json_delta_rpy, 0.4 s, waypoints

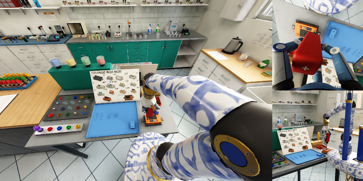R 321 49 197, 0 0 -100, 25 97 0, 24, tips 0 -47 146, 6 3 146, -3 5 146. Base. Camera 19 144 717, 68 -6 -73, -9 -100 0

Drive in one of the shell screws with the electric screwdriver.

{"arm": {"position": {"x": -0.3, "y": -0.4, "z": -4.0}, "rotation": {"roll": 0.2, "pitch": 0.1, "yaw": -0.5}, "grip": 0.29, "thumb": {"thumb_x": 0.0, "thumb_y": 43.4, "thumb_z": -16.3}, "index": {"index_x": -40.8, "index_y": -23.7, "index_z": -49.2}, "middle": {"middle_x": 39.5, "middle_y": -26.0, "middle_z": -50.7}}, "base": {"forward": -0.1, "left": 0.1, "turn_left": 0.0}}
